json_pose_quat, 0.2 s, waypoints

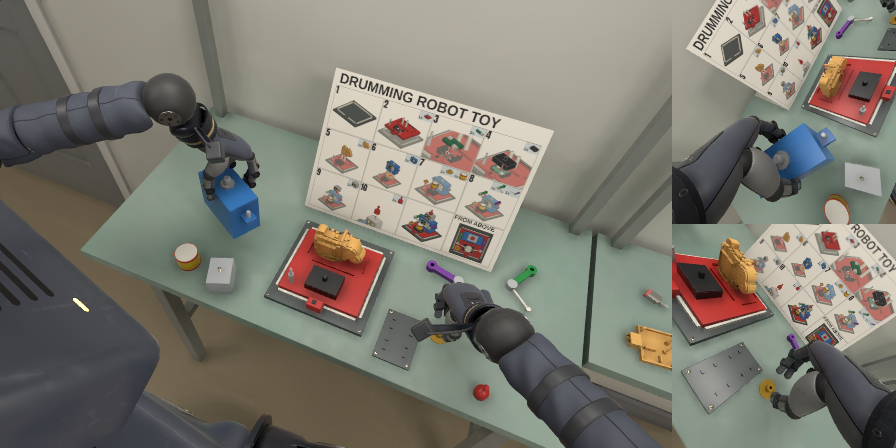R 423 -348 850, 0 0 -100, 96 27 0, 28, tips 15 26 124, 24 68 126, 6 69 125, -10 40 66, -22 39 60. L 519 92 953, -20 15 -97, -78 57 25, 53, tips 15 -12 124, 24 -81 125, 6 -81 125, -10 -42 56, -22 -42 51. Base. Camera 36 -214 1591, 59 12 -80, 27 -96 5
{"right": {"position": [0.423, -0.348, 0.850], "rotation": [0.001, 0.604, 0.797, -0.001], "gripper": 0.028, "thumb": [0.015, 0.026, 0.124], "index": [0.024, 0.068, 0.126], "middle": [0.006, 0.069, 0.125], "ring": [-0.010, 0.040, 0.066], "little": [-0.022, 0.039, 0.060]}, "left": {"position": [0.519, 0.092, 0.953], "rotation": [0.056, 0.448, -0.885, -0.111], "gripper": 0.053, "thumb": [0.015, -0.012, 0.124], "index": [0.024, -0.081, 0.125], "middle": [0.006, -0.081, 0.125], "ring": [-0.010, -0.042, 0.056], "little": [-0.022, -0.042, 0.051]}, "base": [0.000, 0.000, 0.000]}

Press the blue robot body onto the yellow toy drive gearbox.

{"right": {"position": [0.422, -0.348, 0.850], "thumb": [0.015, 0.025, 0.124], "little": [-0.021, 0.039, 0.059]}, "left": {"position": [0.519, 0.072, 0.982], "rotation": [0.040, 0.324, -0.938, -0.118], "gripper": 0.039, "thumb": [0.017, -0.044, 0.117], "index": [0.023, -0.063, 0.122], "middle": [0.006, -0.064, 0.121], "ring": [-0.010, -0.042, 0.057], "little": [-0.021, -0.042, 0.051]}}
